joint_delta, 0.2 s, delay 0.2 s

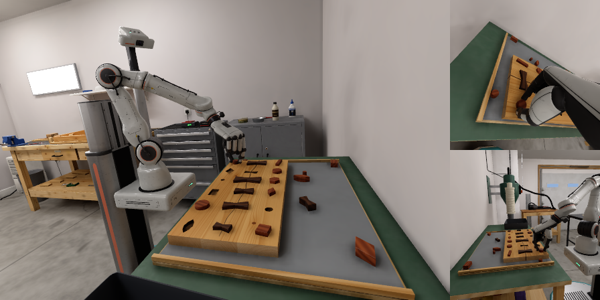R joints -28 -23 142 -57 48 64, 445 99 62, 3 -2 -100, 94 -34 3, 11, tips 22 43 177, 22 88 179, 10 64 89, -15 61 79, -31 59 73. Torso joints 394. Base. Camera 727 -876 369, -31 92 -25, 95 29 -10

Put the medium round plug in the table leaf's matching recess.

R500500501499500502502t500499500i500502500m500500500r500500500l501500500
